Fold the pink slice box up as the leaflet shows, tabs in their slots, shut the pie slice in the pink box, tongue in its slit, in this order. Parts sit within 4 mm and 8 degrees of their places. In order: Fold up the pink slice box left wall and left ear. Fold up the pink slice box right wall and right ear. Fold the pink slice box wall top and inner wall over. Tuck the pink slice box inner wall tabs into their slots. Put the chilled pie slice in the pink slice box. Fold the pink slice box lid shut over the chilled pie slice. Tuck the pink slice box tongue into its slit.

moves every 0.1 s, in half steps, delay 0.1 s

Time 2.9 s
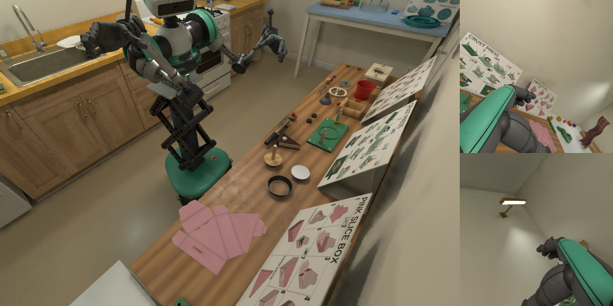C547 R431554390561507421426468441096t515488623i521606624m504606625r487607622l472604602e453636462 L537602492442510419419503559096t515512623i521394624m504394625r487393622l472396602e511661590

B504474506
B505468507
B506462509
B507457511
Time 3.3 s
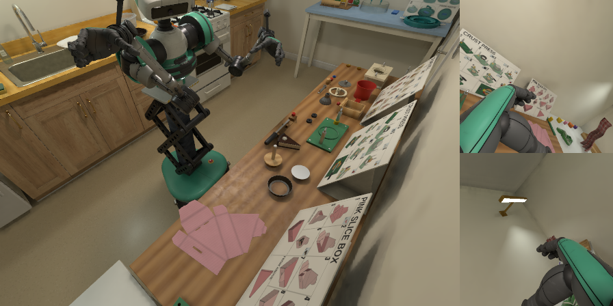C547 R429555378562507422427468439096t515488623i521606624m504606625r487607622l472604602e448636451 L532602481444510418418503557096t515512623i521394624m504394625r487393622l472396602e505661580

B508451512
B509446512
B510442513
B510439514
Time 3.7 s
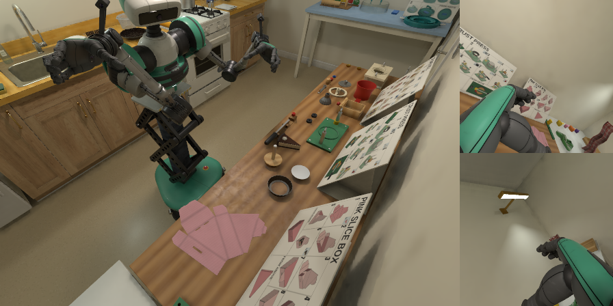C547 R425555357565507424430468437096t515488623i521606624m504606625r487607622l472604602e443636431 L525602464447510416416503554096t515512623i521394624m504394625r487393622l472396602e494661563

B510436515
B511433516
B512431516
B512431516
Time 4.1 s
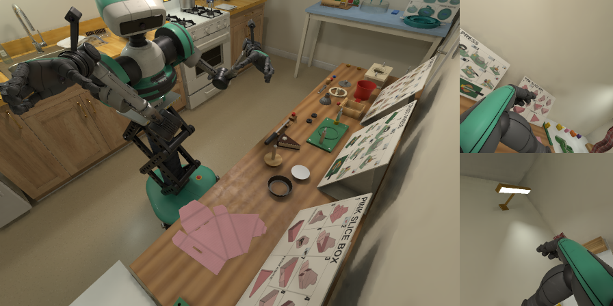C547 R422554332569507428433468433096t515488623i521606624m504606625r487607622l472604602e436636406 L517602443451510414413503550096t515512623i521394624m504394625r487393622l472396602e481661540

B512430516
B511430516
B511431516
B511433516
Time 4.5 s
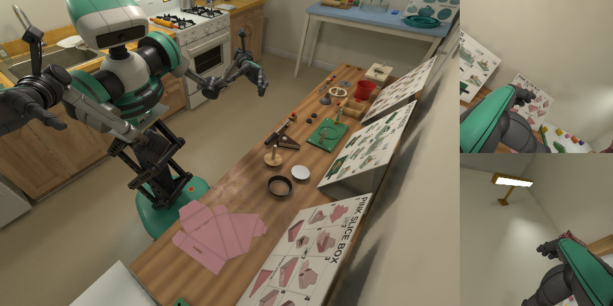C547 R420555304572507431436468430096t515488623i521606624m504606625r487607622l472604602e430636380 L509602420455510411411503546096t515512623i521394624m504394625r487393622l472396602e469661515

B511435515
B510438514
B510442514
B509446513
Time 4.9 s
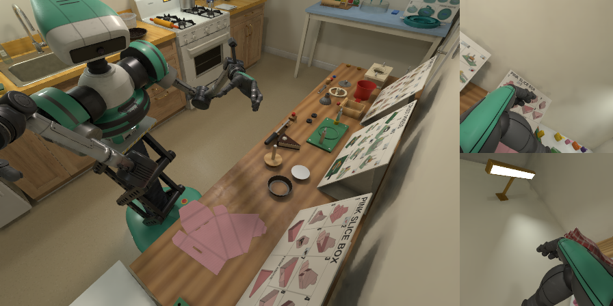C547 R419555279575507434439468427096t515488623i521606624m504606625r487607622l472604602e426636356 L503602399459510409409503542096t515512623i521394624m504394625r487393622l472396602e459661493

B508450511
B507455510
B506461509
B505467508
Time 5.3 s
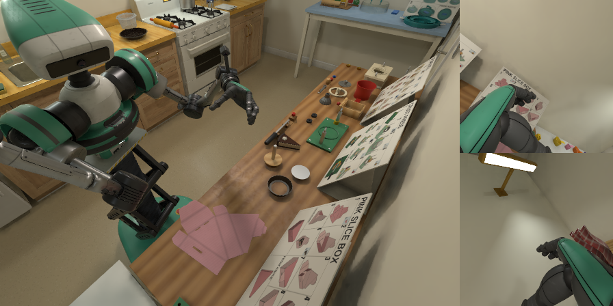C547 R419555261577507437441468425096t515488623i521606624m504606625r487607622l472604602e424636338 L499602384462511408408503539096t515512623i521394624m504394625r487393622l472396602e452661476

B505473507
B504479505
B502486503
B501493501
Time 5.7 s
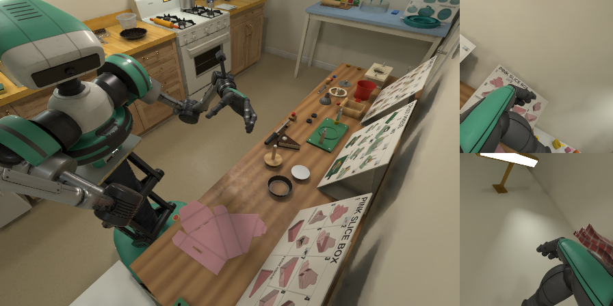C547 R419555252578507438443468425096t515488623i521606624m504606625r487607622l472604602e423636329 L498602376463511408407503537096t515512623i521394624m504394625r487393622l472396602e449661468

hold
hold
hold
hold
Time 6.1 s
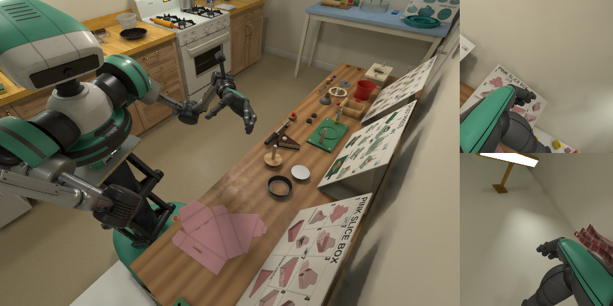C547 R419554253578507438443468425096t515488623i521606624m504606625r487607622l472604602e423636329 L498602377463510408407503537096t515512623i521394624m504394625r487393622l472396602e449661467

hold
hold
hold
hold
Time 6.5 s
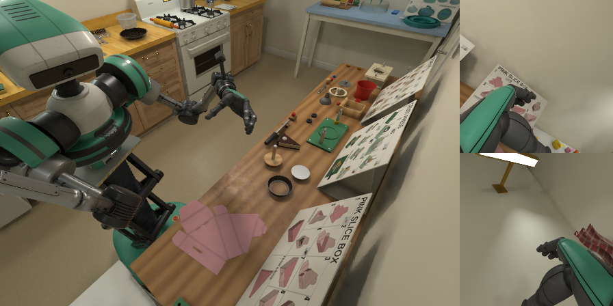C547 R419555253578507438443468425096t515488623i521606624m504606625r487607622l472604602e423636329 L498602376463510408407503537096t515512623i521394624m504394625r487393622l472396602e449661467

hold
Li499500500m500508500r500503501
Li497500500m500530494r500525500l501510505
Li495500500m501552474r501555484l504540505
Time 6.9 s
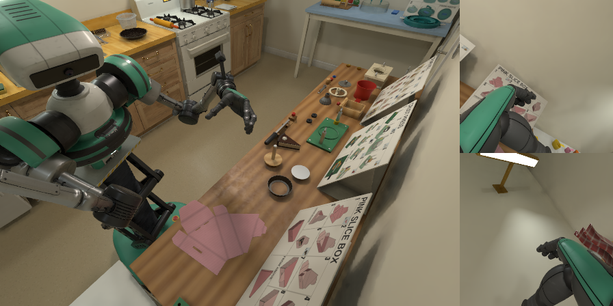C547 R419555253578507438443468425096t515488623i521606624m504606625r487607622l472604602e423636329 L498602377463510408407503537096t515512623i520394624m504407624r487402623l472398604e449661468

Li495500500m502550454r502557458l507562483
Lm502528458r502535448l506550456
Lm501508477r501511464l503522457
Lm500501493r501501485l500501475
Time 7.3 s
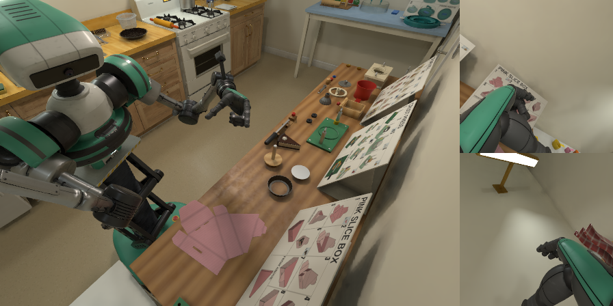C547 R419555253578507438443468425096t515488623i521606624m504606625r487607622l472604602e423636329 L498602377463510408407503537072t515512623i515395624m506456576r490460570l479463568e449661468

Lm500500498l500499494
Ll501500498
Ll500500498
Ri499500500m500495500r500499500 Ll500500498
Ri497500500m500471496r500482501l500495503
Ri496500500m501447477r501452490l503467506
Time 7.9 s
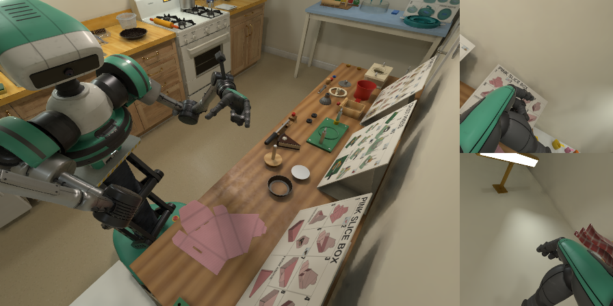C547 R419555253578507438443468425096t515488623i520606624m504602625r487605622l472604602e423636329 L498602377463510408407503537072t515512623i515395624m506456574r490460567l479461560e449661468

Ri495500500m502449460r502439461l507440489
Rm502471457r502458450l507444459
Rm501491473l502473455
Rm500499490r501498482l501496474
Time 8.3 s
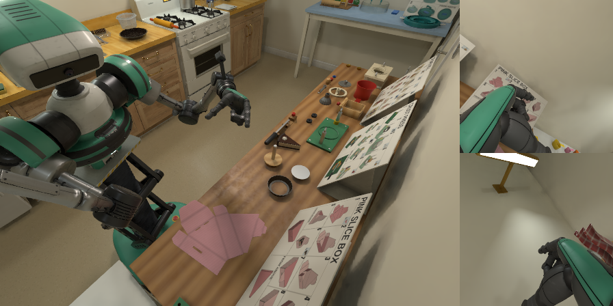C547 R419555253578507438443468425072t515488623i515605624m506544581r489540578l479538578e423636329 L498602377463510408407503537072t515512623i515395624m506456574r490460567l479462560e449661467

Rm500499497l500501491
Rr500500495l500501496
Rr500500498l500501497
hold
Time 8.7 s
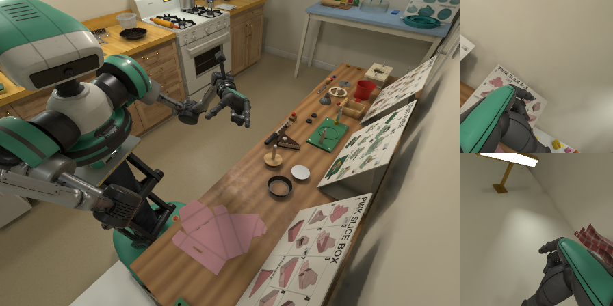C547 R419555253578507438443468425072t515488623i515605624m506543575r490540566l478539560e423636329 L498602377463510408407503537072t515512623i515395624m506456574r490460567l479462560e449661467

hold
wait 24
R522508509491500512500e479536482 L500520481509506488500
R547518517483498523500e453568464 L500540464518514479500
R560528519478496529500e440578456 L499550456520518474500
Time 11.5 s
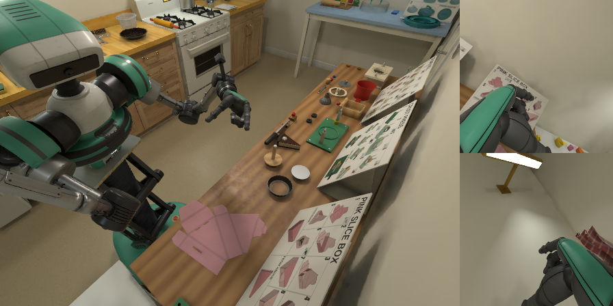C547 R424556255577510437446459427072t515488623i515605624m506543575r490540566l478539560e418643325 L497606373460519410410508542072t515512623i515395624m506456574r490460567l479462560e450660466

R562530520478494529500e433570454 L497550456520518474500
R563536526478494529500e427562456 L496550459520518474500
R562538531480492528500e434552470 L495546463520518472500
R563544535480490528500e448546491 L494548466518520472500
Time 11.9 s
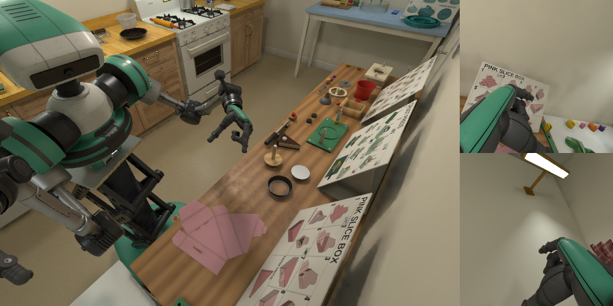C547 R437564260577517438460437433072t515488623i515605624m506543575r490540566l478539560e404657317 L497618365454540421419518556072t515512623i515395624m506456574r490460567l479462560e453658463

R566548536480488528500e457542505 L493546469516520473500
R565556538481488530500e457540509 L492548471516522473500
R563560539482486528500e455538510 L492546473516522473500
R559564540484484527500e455536510 L493546475516522473500
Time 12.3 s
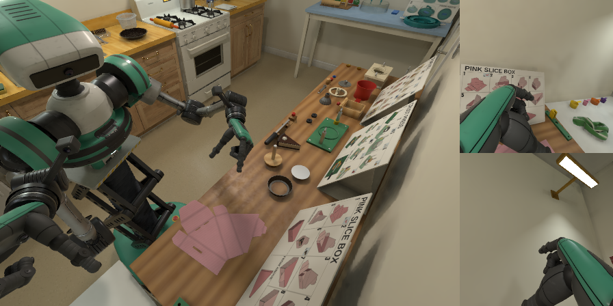C547 R451576268577525442480422441072t515488623i515605624m506543575r490540566l478539560e394665318 L495629359452558435434525571072t515512623i515395624m506456574r490460567l479462560e456655459

R555568542486484526500e454534508 L491544476514522474500
R552570545485484524500e460534519 L492544477512524474500
R548572546487484524500e462532524 L493546481511524473500
R545574548489482523500 L494544483511524473500
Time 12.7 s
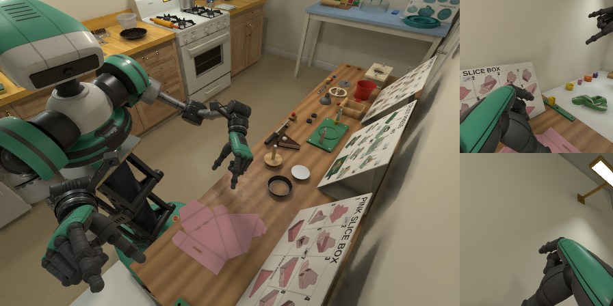C547 R463592278578534448502414448072t515488623i515605624m506543575r490540566l478539560e386672322 L494639354454573449453529584072t515512623i515395624m506456574r490460567l479462560e457653454

R538574548490482520500 L495542485512526474500
R532576548490482520500 L493544487510526475500
R530576549492482520500 L493542487510526475500
R527578552494482519500 L495542491510526475500
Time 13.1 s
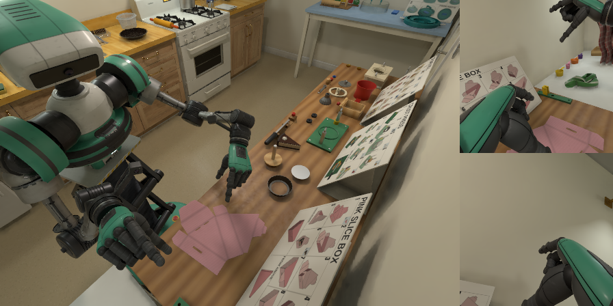C547 R471608289579542455522413456072t515488623i515605624m506543575r490540566l478539560e375677325 L492649352460584464476529593072t515512623i515395624m506456574r490460567l479462560e459650450

R523580553494482519500 L497540492508528476500
R517580553494480519500e449510499 L498540494506528476500
R513578553496480518500e450506497 L499538496508528476500
R509578554498482518500e451506500 L502536499508530476500
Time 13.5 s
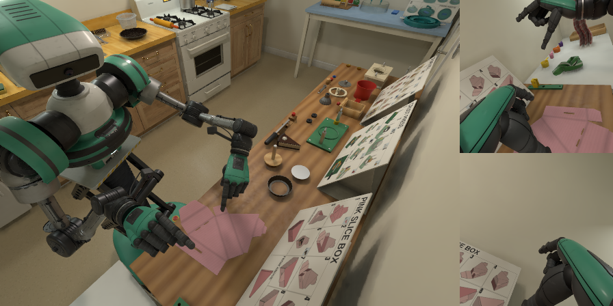C547 R475626301578552464539415464072t515488623i515605624m506543575r490540566l478539560e365680326 L492658351470592476501525597072t515512623i515395624m506456574r490460567l479462560e460648446

R506578557499482515500 L502536499506530476500
R500578559499480515500 L503536503505530479500
R496576559500480517500 L504534505505530479500
R492576560502482516500 L506532504505530479500
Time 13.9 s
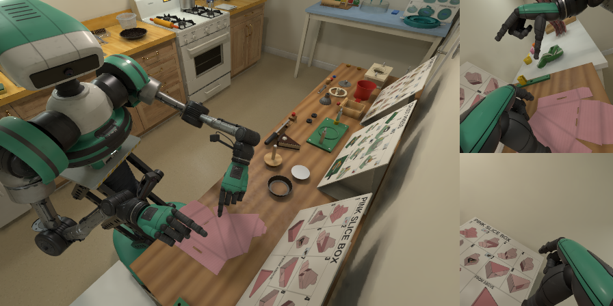C547 R475643314575560473554421472072t515488623i515605624m506543575r490540566l478539560e355680327 L494666352481597486527519594072t515512623i515395624m506456574r490460567l479462560e461645442

R489576559501482515500 L506532506505532479500
R485574560503480514500 L510530509505532479500
R482572562504480516500 L510526509504530482500
R475568562505482515500e456490497 L506516506502518489500
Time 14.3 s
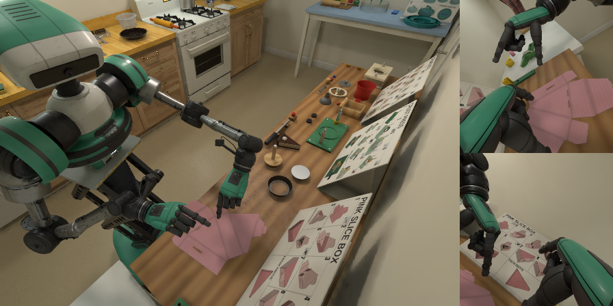C547 R472659327571569485565427479072t515488623i515605624m506543575r490540566l478539560e345680329 L496673354493599492550510586072t515512623i515395624m506456574r490460567l479462560e461642438

R474564558505484513500e461490497 L503506503501506496500
R484540538503488508500
hold
L500498500
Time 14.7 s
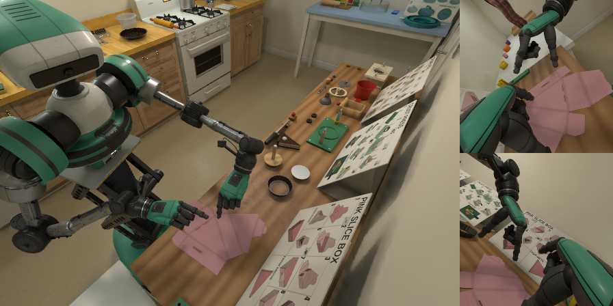C547 R468668335568573492571432483072t515488623i515605624m506543575r490540566l478539560e339679329 L496674354495600492553509584072t515512623i515395624m506456574r490460567l479462560e461642438

hold
hold
hold
hold
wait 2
